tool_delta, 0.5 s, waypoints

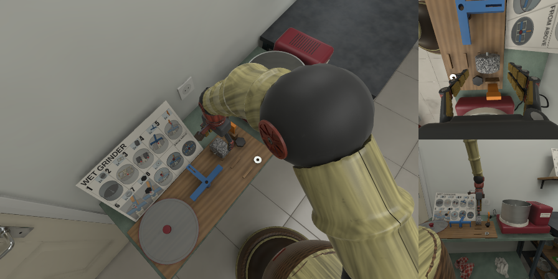R -38 814 354, 0 100 0, -75 0 67, 100. Base. Camera 951, -9 91 40, 100 10 0

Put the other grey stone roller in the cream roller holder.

R501499573499500500501 B500500500
